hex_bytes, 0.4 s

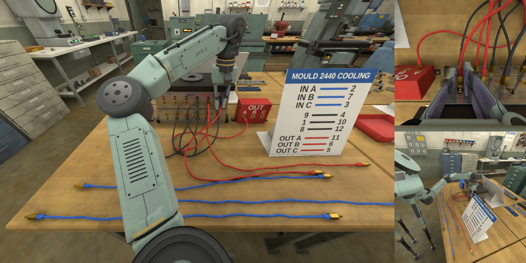R 96 277 495, 0 100 0, -100 0 0, 14. Base. Head -14 41. Camera 406, 0 66 75, 100 0 0

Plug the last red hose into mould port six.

80780A807800800800C7B800800800800800
